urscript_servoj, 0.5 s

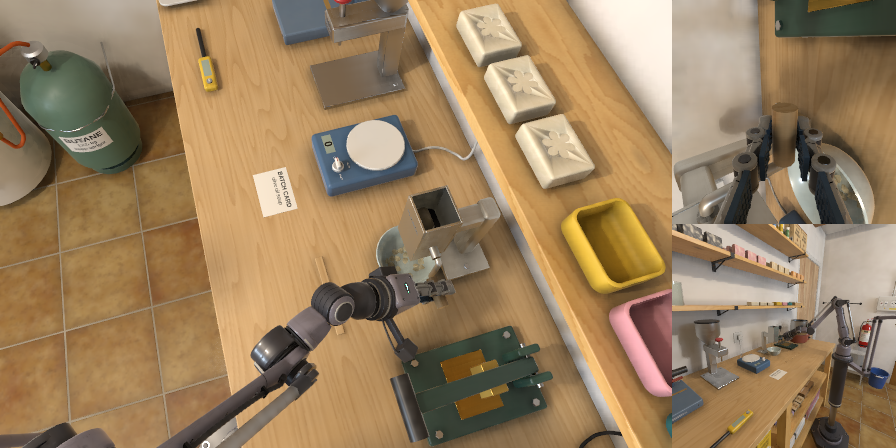R joints 16 19 140 -34 45 -46, 507 -240 94, 57 -57 -59, -41 42 -81, 21. Camera 240 -177 867, 35 18 -92, 48 -88 1
servoj([0.2753, 0.3327, 2.4512, -0.5905, 0.7855, -0.8092])
rq_move(205)

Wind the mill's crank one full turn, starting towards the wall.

servoj([0.2736, 0.3177, 2.4383, -0.5917, 0.7870, -0.8072])
rq_move(135)
